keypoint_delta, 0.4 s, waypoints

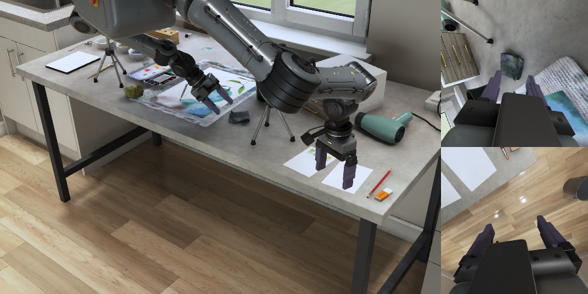R 270 823 1170, 0 100 0, 53 0 -85, 94. L -23 901 1734, 65 76 -7, -75 65 8, 54. Base. Camera 956, -2 53 85, 100 4 0

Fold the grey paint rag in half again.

R501500500500500500500499500 L491434502422535507506516499 B500500500
